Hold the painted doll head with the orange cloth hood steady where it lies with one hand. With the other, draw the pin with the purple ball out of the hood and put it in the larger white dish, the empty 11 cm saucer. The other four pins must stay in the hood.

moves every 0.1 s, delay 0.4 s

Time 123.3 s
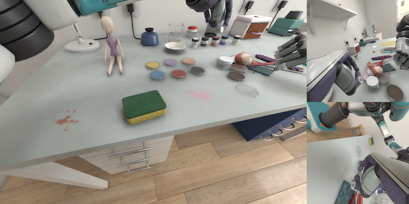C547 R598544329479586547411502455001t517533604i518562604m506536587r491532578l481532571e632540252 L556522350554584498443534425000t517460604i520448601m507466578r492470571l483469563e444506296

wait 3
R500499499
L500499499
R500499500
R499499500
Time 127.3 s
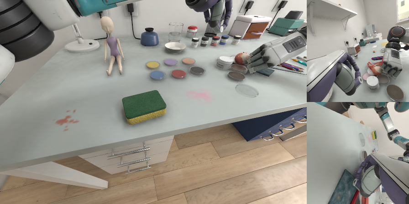C547 R592554341479586547411503455000t517540603i520552602m506534579r492530571l483531563e632531257 L556522350554584498443534425000t517460604i520448601m507466578r492470571l483469563e444506296

Rm500500498r500500497l501500500
R501502499
hold
L500499499
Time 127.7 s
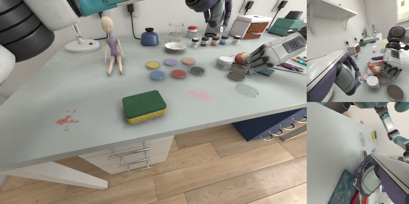C547 R591554341479586547411503455000t517541603i521552602m506534577r492530570l483531562e632531257 L556522350554584498443534425000t517460604i520448601m507466578r492470571l483469563e444506296

Rr499500498
hold
L499499500
Rl501500500
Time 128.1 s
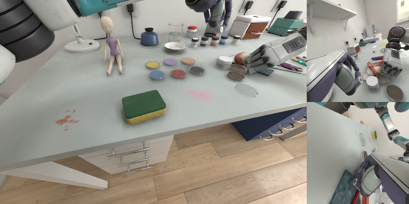C547 R592554341479586547411503455000t517541603i520552602m506534576r492530569l483531561e631532257 L556522350554584498443534425000t517460604i520448601m507466578r492470571l483469563e444506296

R500501500
R500498499
R500495499
R500494497499497499500
